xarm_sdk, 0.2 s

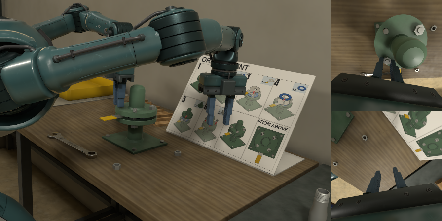R 548 -162 146, 1 0 -100, 98 -19 1, 34. L 361 110 128, 0 -1 -100, 8 -100 1, 19. Base. Camera 53 -894 412, 41 87 -28, 91 -40 8
right.set_servo_cartesian([547.5, -161.6, 145.9, 179.6, 0.1, 79.2])
right.set_gripper_position(264)
left.set_servo_cartesian([361.4, 110.2, 127.9, 179.6, 0.0, 4.8])
left.set_gripper_position(148)
base.move(0.0, 0.0, 0.0)

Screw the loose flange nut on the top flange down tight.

right.set_servo_cartesian([547.5, -161.7, 145.8, 179.6, 0.1, 79.2])
left.set_servo_cartesian([361.8, 112.2, 127.9, 179.6, 0.0, -17.7])
left.set_gripper_position(119)
base.move(-0.1, 0.0, 0.0)
